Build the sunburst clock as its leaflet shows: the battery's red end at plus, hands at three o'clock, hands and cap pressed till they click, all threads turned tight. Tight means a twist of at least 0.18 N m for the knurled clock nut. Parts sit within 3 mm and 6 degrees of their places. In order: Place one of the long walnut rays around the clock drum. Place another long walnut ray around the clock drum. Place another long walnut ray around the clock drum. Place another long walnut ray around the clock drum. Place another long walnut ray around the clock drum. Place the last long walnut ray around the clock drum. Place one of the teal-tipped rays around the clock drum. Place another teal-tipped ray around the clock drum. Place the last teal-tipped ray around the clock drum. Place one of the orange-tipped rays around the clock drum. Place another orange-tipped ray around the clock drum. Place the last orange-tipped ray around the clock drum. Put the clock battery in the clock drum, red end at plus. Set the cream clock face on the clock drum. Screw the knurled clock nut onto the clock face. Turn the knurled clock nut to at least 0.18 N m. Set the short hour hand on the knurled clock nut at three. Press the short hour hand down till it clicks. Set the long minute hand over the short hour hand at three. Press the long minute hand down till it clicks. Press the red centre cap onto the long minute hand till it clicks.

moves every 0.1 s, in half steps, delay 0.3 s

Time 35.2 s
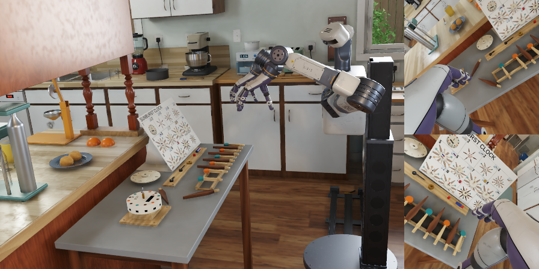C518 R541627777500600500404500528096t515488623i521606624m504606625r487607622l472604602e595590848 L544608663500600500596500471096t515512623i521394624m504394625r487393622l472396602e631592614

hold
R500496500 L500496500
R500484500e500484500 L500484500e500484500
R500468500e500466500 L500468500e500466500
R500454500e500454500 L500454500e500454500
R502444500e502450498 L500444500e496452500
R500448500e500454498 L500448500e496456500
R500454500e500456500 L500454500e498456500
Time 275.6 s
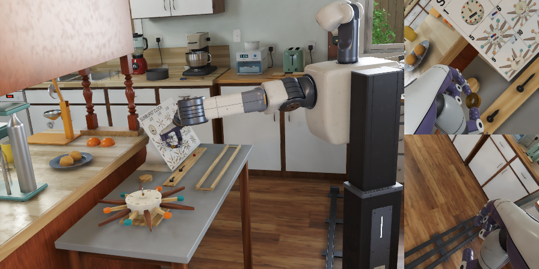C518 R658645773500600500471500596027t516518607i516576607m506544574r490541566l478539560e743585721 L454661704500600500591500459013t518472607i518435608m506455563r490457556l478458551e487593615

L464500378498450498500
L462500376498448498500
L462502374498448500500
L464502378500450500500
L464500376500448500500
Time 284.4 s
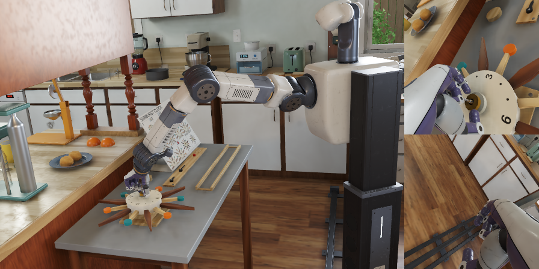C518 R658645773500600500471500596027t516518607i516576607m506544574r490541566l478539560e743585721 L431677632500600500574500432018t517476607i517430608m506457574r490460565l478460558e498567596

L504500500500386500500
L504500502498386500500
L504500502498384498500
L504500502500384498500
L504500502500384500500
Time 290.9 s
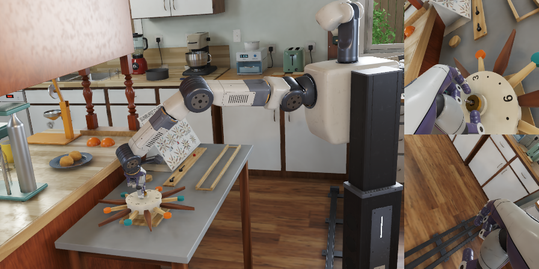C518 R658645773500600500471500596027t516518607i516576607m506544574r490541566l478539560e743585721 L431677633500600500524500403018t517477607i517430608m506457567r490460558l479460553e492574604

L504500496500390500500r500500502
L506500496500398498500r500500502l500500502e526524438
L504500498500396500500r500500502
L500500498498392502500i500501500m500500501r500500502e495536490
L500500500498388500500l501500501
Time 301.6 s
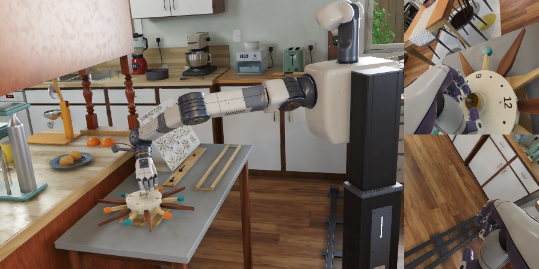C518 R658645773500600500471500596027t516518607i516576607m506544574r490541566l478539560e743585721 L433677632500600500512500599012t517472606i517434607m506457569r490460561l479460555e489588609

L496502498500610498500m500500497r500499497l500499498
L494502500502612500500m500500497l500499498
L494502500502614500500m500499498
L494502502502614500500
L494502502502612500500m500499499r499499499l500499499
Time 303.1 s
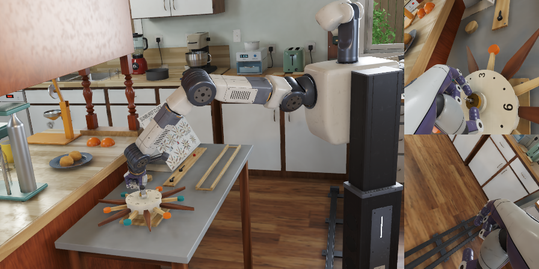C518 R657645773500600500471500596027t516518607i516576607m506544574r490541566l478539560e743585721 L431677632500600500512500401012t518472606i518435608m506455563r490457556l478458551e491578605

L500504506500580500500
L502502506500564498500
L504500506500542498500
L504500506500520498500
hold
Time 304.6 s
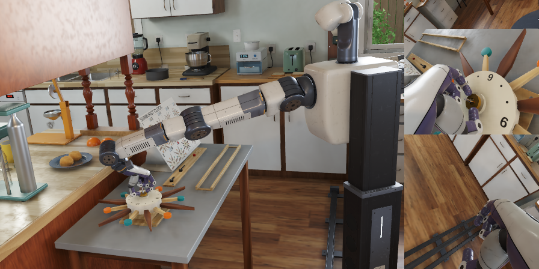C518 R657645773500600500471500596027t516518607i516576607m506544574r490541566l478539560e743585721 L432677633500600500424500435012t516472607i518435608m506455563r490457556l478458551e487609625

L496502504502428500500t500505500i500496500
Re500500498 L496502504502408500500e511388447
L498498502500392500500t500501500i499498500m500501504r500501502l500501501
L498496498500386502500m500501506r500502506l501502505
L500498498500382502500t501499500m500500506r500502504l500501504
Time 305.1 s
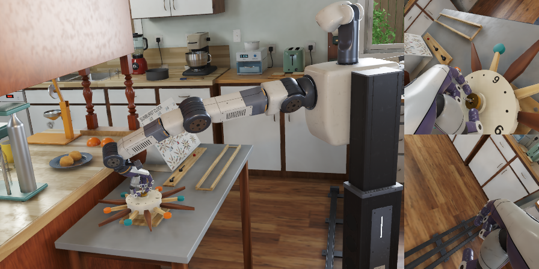C518 R657645773500600500471500596027t516518607i516576607m506544574r490541566l478539560e743586721 L431678633501600500464500407018t516476606i518431608m506455563r490457556l478458551e488590610

L498498498502382502500m500500506l500501503
L498498498502384502500m500500505r500502503l500500502
L498500498500386502500m500500504r500502504
L502500498500398500500m500500502
L506500500500412498500r500500502l501500502e528520438
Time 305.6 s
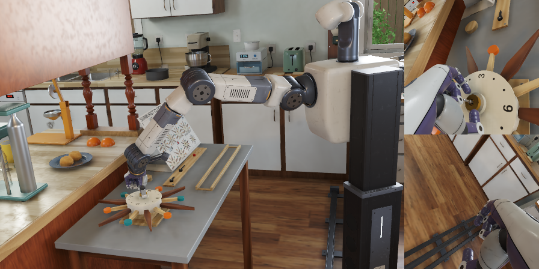C518 R658645773500600500471500596027t516518607i516576607m506544574r490541566l478539560e743586721 L431678632500600500551500414017t517476606i517431608m506456571r490459560l478460555e495567602

Re498494500 L504500500500420498500e519526457
L498500500500412500500m500500501r500499501l500500502
L498498502500398502500r500499501
L502498504498390500500
L504500504498386500500r500500501
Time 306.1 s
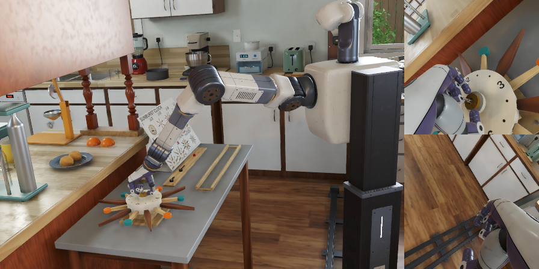C518 R658645773500600500471500596027t516518607i516576607m506544574r490541566l478539560e743585721 L432678631501600500599499488017t517476606i517431608m506456574r490460565l479460558e500571590

L502502502498388500500l501501501
L502502502498388500500
L500500504500388500500
L502500506500388498500
L502502506500388498500
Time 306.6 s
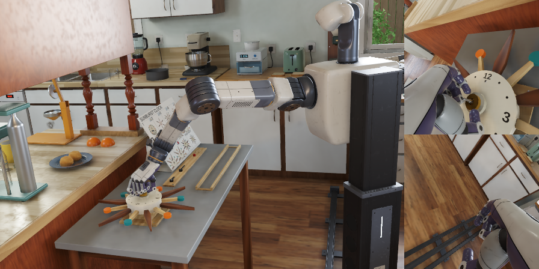C518 R658645773500600500471500596027t516518607i516576607m506544574r490541566l478539560e743585721 L433677631500600500565500576017t517476606i517431608m506456574r490460566l479461560e493581599

L500502506500386498500
L498502504500388500500
L500502504500390500500
L500502504500410498500
L500500504500432498500
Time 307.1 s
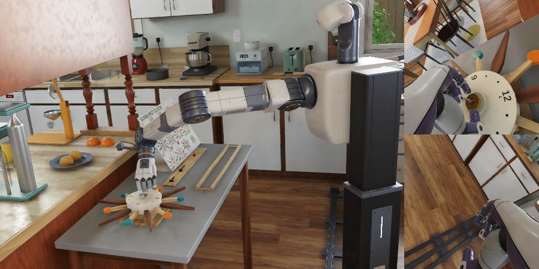C518 R658645773500600500471500596027t516518607i516576607m506544574r490541566l478539560e743585721 L433677632500600501471499596017t517476606i517431608m506456574r490460566l479461560e487594615

L500500500500464500500
L500500500500486500500
hold
hold
hold
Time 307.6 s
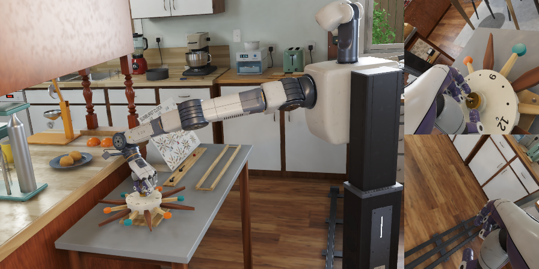C518 R657645773500600500471500596027t516518607i516576607m506544574r490541566l478539560e743585721 L433678633500600500428500569017t517476606i517431608m506456574r490460566l479461560e486601625

L498502500498502502500t500495500i500505500
L498502500498506502500
L500502500498510500500i500505500
L500500500500514500500i500500499
L500500498500526500500t500502500i500502499
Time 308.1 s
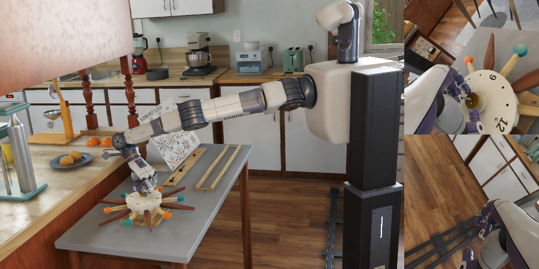C518 R658645773500600500471500596027t516518607i516576607m506544574r490541566l478539560e743585721 L433678633500600500429500571012t517472606i517433609m506456574r490460566l479461560e486601625

L500502498500542500500t500499498i501505497m500500498r500500498l500500499
L500502496500570500500t500496498i501509497m500500497r500500497l500500497
L498500496500594500500t501494498i502509497m500500497l501500497
L498500496500610500500t501494498i502509497m500500497r500500497
L498500498500612500500t501493498m500500497r500500497l501499497e518452431
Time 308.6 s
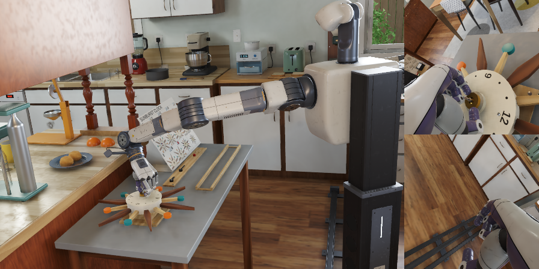C518 R658645773500600500471500596027t516518607i516576607m506544574r490541566l478539560e743585721 L433678633500600500455500589012t517472606i517434608m506456573r490460565l479461559e487597619

L498500498500614498500m500500497
L496500498500612498500m500500497r500500497
L496500498500612500500m500500497r500500497l500500498e530450438
L496502498500612500500
L496502500500614500500t502493497m500500497r500499498l500500498
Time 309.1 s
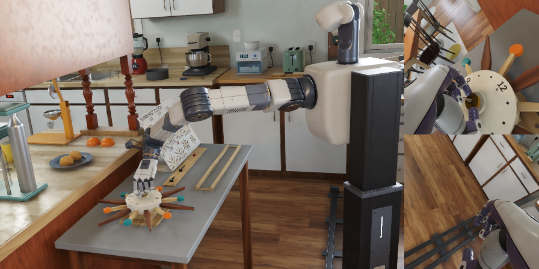C518 R658645773500600500471500596027t516518607i516576607m506544574r490541566l478539560e743585721 L433678632500600500550500587012t516472606i518435608m506456568r490460561l479460555e492584602

L494502500500612500500
L494502502500612500500e526466468
L496502502500608498500m500499498r499499499l500499499
L496502504502594498500
L496502504502578500500
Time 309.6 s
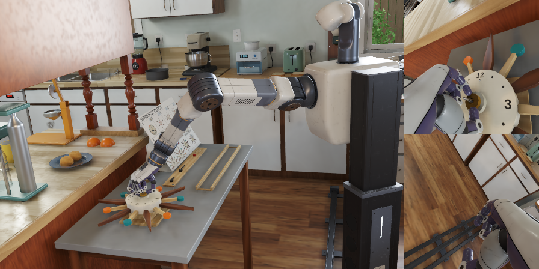C518 R658645773499600500471500596027t516518607i516576607m506544574r490541566l478539560e743585721 L432678631500600499600500505012t517472606i518435608m506456564r491459558l479460552e500573590

L496502506502572500500r500499499l500499499
L494500506500582500500
L494500508500598500500
L496502508502610500500
L498502508502612498500
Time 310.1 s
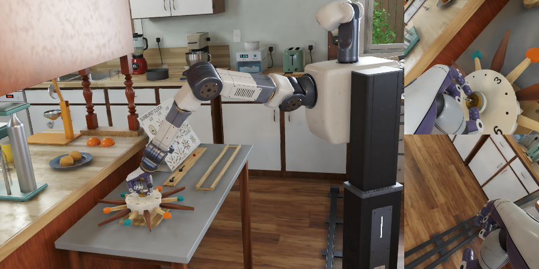C518 R658645773500600500471500596027t516518607i516576607m506544574r490541566l478539560e743585721 L431678632499600499576500435012t518472607i518435608m506455563r490458556l478458551e497566599

L498502508500612498500
L500502508500612498500
L500502508500606498500
L500502508500600498500
L500502506500584500500
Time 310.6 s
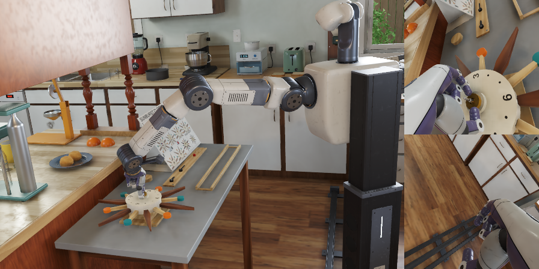C518 R657645773500600500471500596027t516518607i516576607m506544574r490541566l478539560e743585721 L431678633499600500478499402012t518473607i518435608m506455563r490458556l478458551e490581608

L502502504500558500500
L500502502500536500500
L498500504500528500500e501566574
L502500504500520500500e501560582
hold
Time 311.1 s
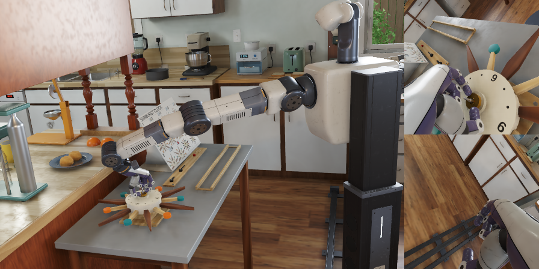C518 R658645773500600500471500596027t516518607i516576607m506544574r490541566l478539560e743585721 L432678633499600500431499428012t518472607i518435608m506455563r490458556l478458551e487604619

L504500504498502498500
L502500504
L502500504500500500500
L502498500500500500500
hold
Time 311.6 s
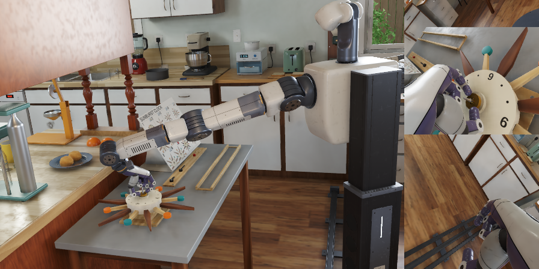C518 R657645773500600500471500596027t516518607i516576607m506544574r490541566l478539560e743585721 L432678633500600499424499435012t517472607i518435608m506455563r490458556l478458551e488611629

hold
hold
hold
L498502500500494502500t501496498i500505498r500499500e498484466
L496502502500486502500t501500500i500501500r500499500e496464436
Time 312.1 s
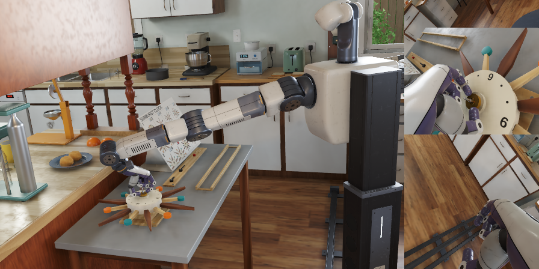C518 R657645773500600500471500596027t516518607i516576607m506544574r490541566l478539560e743585721 L432677633500600499424500435012t517472607i518435608m506455563r490458556l478458551e488612630

L496502502502470502500t500502500i500498500r500501500
L496502502502452502500t500505500i500496500r500501500
L496500504502430502500
L496498504502412502500t500502500e504382460
L496498500502400502500i500499500m500501505r500501502l500501501
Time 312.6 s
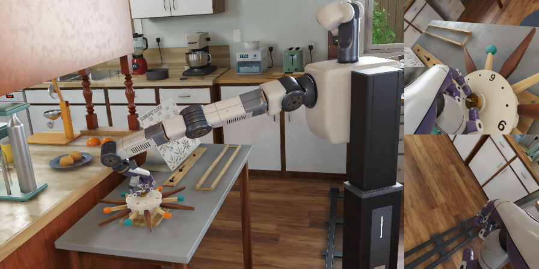C518 R658645773500600500471500596027t516518607i516576607m506544574r490541566l478539560e743585721 L432678633500600499437499422015t517474606i518433608m506455563r490458556l478458551e488601615

L496498496502388502500m500502507r500501506l500502505
L500498492502382500500m500501507
L500498496502384502500m500500504
L500500496500394502500r500500502l501500502
L500500496500408500500m500500502r500500502l501500502
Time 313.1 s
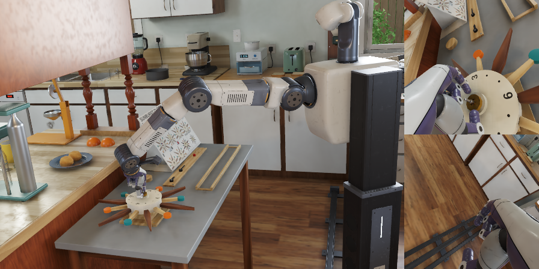C518 R658645773500600500471500596027t516518607i516576607m506544574r490541566l478539560e743585721 L431678633500600500527500404017t517476606i518431608m506457570r490460562l478460555e491574608

L500500496500418500500
L500498498500430502500m500500501
L504500498500444500500t501499500
L504500498500456498500e526538432
L502502500500458500500i499500499m500500501r500500501l500500501e519530455
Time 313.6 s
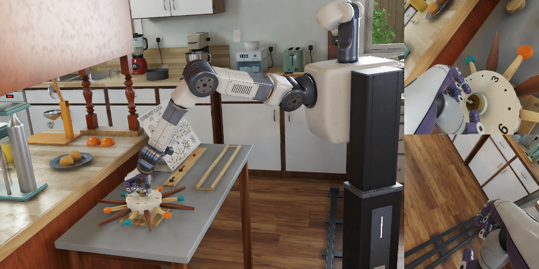C518 R658645773500600500471500596027t516518607i516576607m506544574r490541566l478539560e743585721 L431678632499600500583501444018t517476606i518431608m506457572r490460564l479460557e497565598

L498500500498458502500
L500500502498452502500m500500502r500500502l500500502
L502500500500426500500
L502500500500402500500
L500500500500390500500
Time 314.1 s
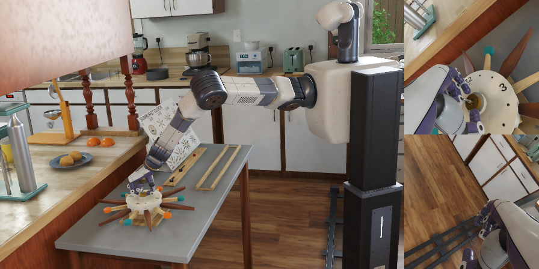C518 R658645773500600500471500596027t516518607i516576607m506544574r490541566l478539560e743585721 L432678632500600499598500480017t517476606i517431607m506457573r490460565l479460558e502573587

L502502502500388500500
L502500504498388500500
L502500504498386500500
L504502502500388498500
L502502502500386498500
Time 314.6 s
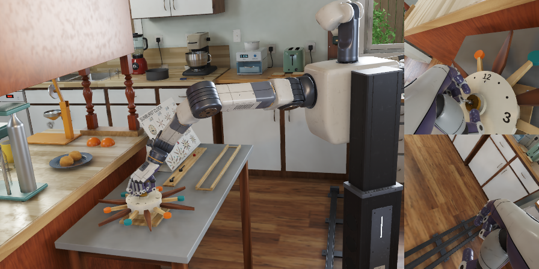C518 R658645773500600500471500596027t516518607i516576607m506544574r490541566l478539560e743585721 L432678632499600500574500567017t517475606i517431607m506457574r490459566l479460559e495583595

L502502504500386500500
L500502506500386500500
L500502504500388498500
L500502504500394498500
L500502504500420500500
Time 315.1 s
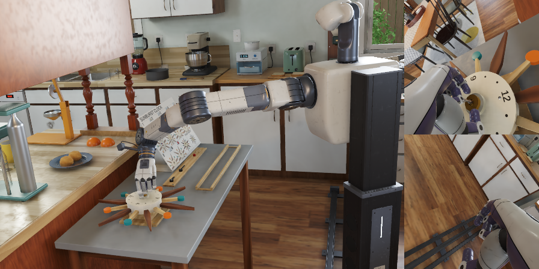C518 R658645773500600500471500596027t516518607i516576607m506544574r490541566l478539560e743585721 L433678632499600500484500599017t517475606i517431607m506457574r490459566l479460559e488592613

L500500502500446500500
L500500500500474500500
hold
hold
L498500500500502500500t500498500i500502500
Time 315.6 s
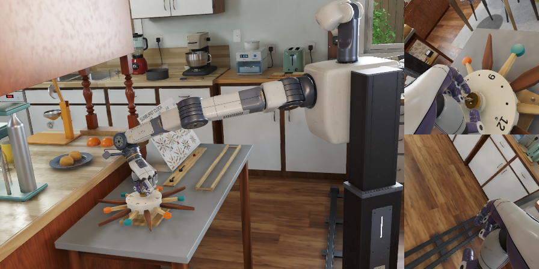C518 R658645773500600500471500596027t516518607i516576607m506544574r490541566l478539560e743585721 L433678633500600500428500569017t517475606i517431607m506457574r490459566l479460559e486600626

L498500500502504500500t500495500i500505500
L500500500502510500500
L500500500500516500500i500502500
L500500500500526500500t500501500
L500502498500540500500t500500499i501503499r500500499
L500502496500568500500t500497498i501506497m500500497r500500497l500500498
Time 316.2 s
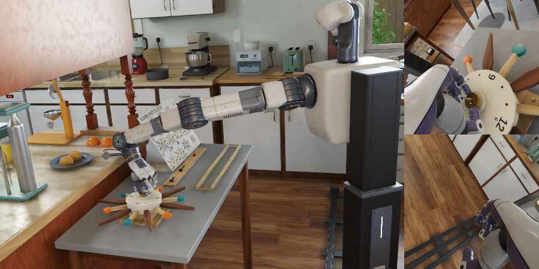C518 R658645773500600500471500596027t516518607i516576607m506544574r490541566l478539560e743585721 L433678633500600500433500574012t518472607i517433608m506457574r490459566l479460559e486599624

L500500496500592500500t500494497i502508496l501500497
L500500498500606500500i501507497m500500497r500500497
Re500500502 L498500498500608500500t500493498i501508498m500500497r500500497l501499498e520466429
L498500496500610500500t501493498m500500497l500500498
L498500498500608500500m500500497r500500497l500500498
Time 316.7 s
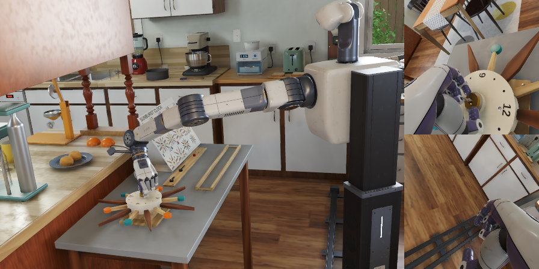C518 R658645773500600500471500596027t516518607i516576607m506544574r490541566l478539560e743585721 L433678633500600500490500599012t517472606i518434607m506457571r490460563l479460557e488592612

L496500498500606500500m500500497r500500497l500500498e532468430
L496502498500606500500
L496502498500606500500m500500497r500499497l500499498
L494502498500606500500
L494502500500608500500
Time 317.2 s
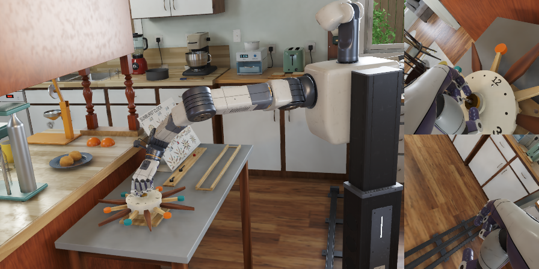C518 R658645773500600500471500596027t516518607i516576607m506544574r490541566l478539560e743585721 L433678632500600500576500565011t517472607i517435608m506457566r490460559l479460554e495584594

L494502500502604500500m500499498r499499499l500499498
L494502500502576500500
L496500500502548500500
L496502502500530500500m500499499r500499499
L496502502500526500500
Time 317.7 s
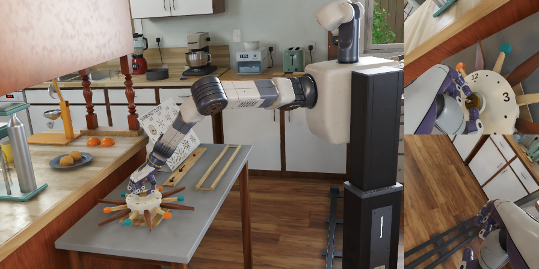C518 R658645773500600500471500596027t516518607i516576607m506544574r490541566l478539560e743585721 L432678632500600500598500482012t517472607i517435608m506456563r490458557l478458551e502574586

L496502502500528500500e493486516
L496502502500528500500
L494500502500528500500
L494500502500532500500e476466564
L494502502500540500500
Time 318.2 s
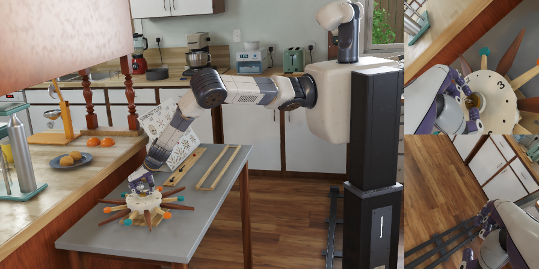C518 R658645773500600500471500596027t516518607i516576607m506544574r490541566l478539560e743585721 L432678632500600500591500459013t517473607i517435608m506455562r490457556l478458551e500570590

L496502504502548500500
L498502504502550500500
L496502504500560500500
L496502506500580498500
L496502504500590498500
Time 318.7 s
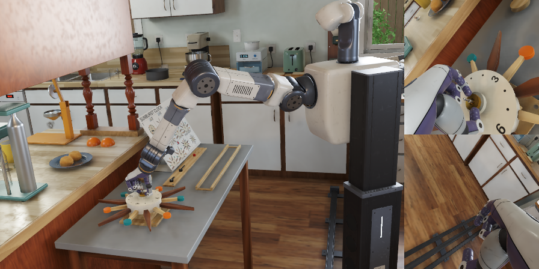C518 R658645773500600500471500596027t516518607i516576607m506544574r490541566l478539560e743585721 L431678632499600500572501430013t518473607i518436608m506455562r490457556l478458551e495566603

L498502504500576498500
L498502502500552500500
L500502502500526500500
hold
Lt499491495
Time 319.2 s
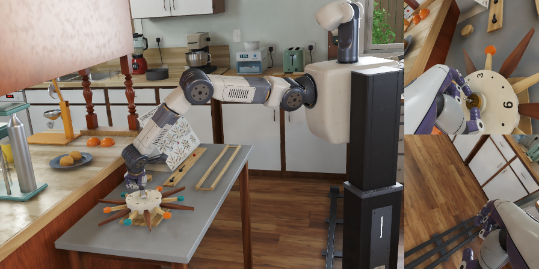C518 R657645773500600500471500596027t516518607i516576607m506544574r490541566l478539560e743585721 L431678633500600500512500401013t519473607i518436608m506455562r490457556l478458551e491575608

hold
Lt499493496i501505497
L498502502500496500500t500497499i501503499
L498502502500488500500t500501500i500499500
L498502502500474500500t500503500i500497500
L498502502500456500500t500505500i499496500
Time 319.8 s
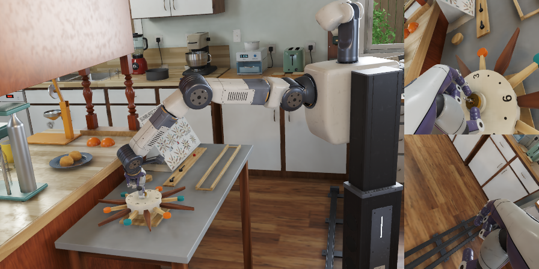C518 R658645773500600500471500596027t516518607i516576607m506544574r490541566l478539560e743585721 L431678632500600500509500400013t519473607i518435608m506455562r490457556l478458551e490576608

L500500500500434500500
L500498498500418500500
L502498496500414500500
L502500496500424500500
L500500498500432502500t500499500i500499500m500500501r500500501l500500501
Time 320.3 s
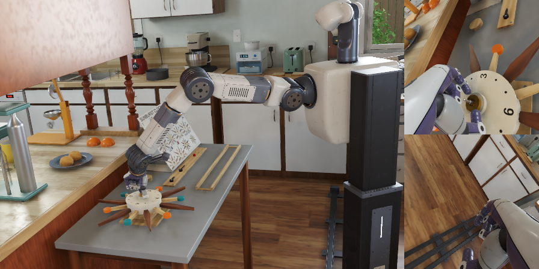C518 R658645773500600500471500596027t516518607i516576607m506544574r490541566l478539560e743585721 L431678633500600501558500419020t518478607i517431608m506455562r490457556l478458551e493568606

L500500496498446500500t499498500m500501505r500500503l500502504
L504500498498460498500m500502507r500501504l500501503
L502500498498466500500t499499499m500502507r500502507l501502505
L502502502500468500500m500500506r500501504l500500503e519536453
L500500500500468500500m500500505r500499504l500500503
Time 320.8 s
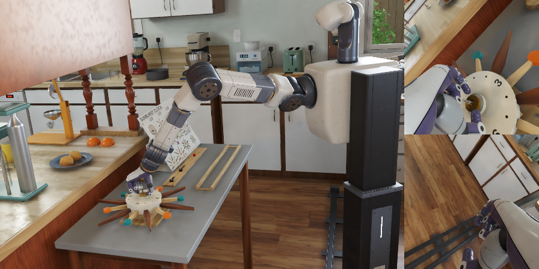C518 R658645773500600500471500596027t516518607i516576607m506544574r490541566l478539560e743585721 L432678632500600500590500457018t518476607i517431608m506456568r490458559l478460554e499568593

L498500498498464500500r500500502l500500502e502510494
L498498502500442502500r500501503
L500500502500420502500
L502500502500406500500l501500501
L502500500500404500500
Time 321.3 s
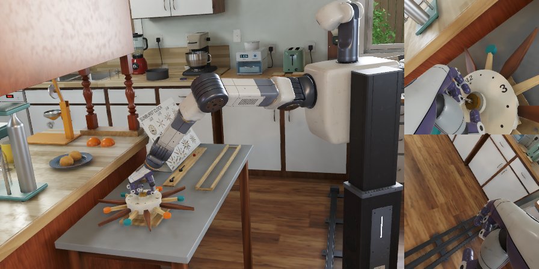C518 R658645773500600500471500596027t516518607i516576607m506544574r490541566l478539560e743585721 L432678632500600500599500488017t517476606i517431608m506457574r490459565l478460558e502575586

L502500502498422500500
L502500502498442500500l500501501
L502500502500468498500
L500500500500488498500
hold
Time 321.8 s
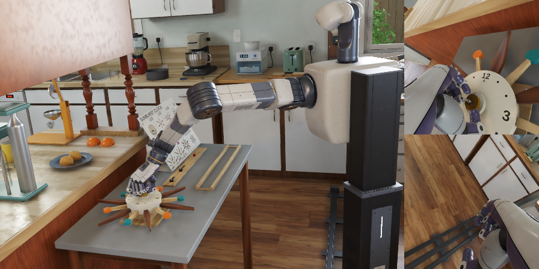C518 R657645773500600500471500596027t516518607i516576607m506544574r490541566l478539560e743585721 L432678632499600500582500557017t517476606i517431608m506457574r490460566l479461559e496582593

L500500500
hold
Lt500495500i501505500
L500502500500504502500
L502504498500506502500i500505500
L502502498500508500500t500502500i500501500
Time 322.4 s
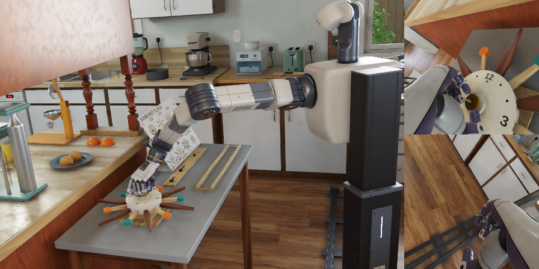C518 R657645773500600500471500596027t516518607i516576607m506544574r490541566l478539560e743585721 L432678632500600500579500561017t517476606i517431608m506457574r490460566l479461560e496582594

L500502498500512498500t500495498i501507497m500500499r500500499l500499499
L500502500498518500500t501488495i503514493m500500497r500500497l501500497
L500502500500530500500t501482492i503518490
L500500500500544500500t501484494i503516492m500500497r500500497l501499497
L498500500500550500500t500487495i503514494m500500497r500500497l501499497
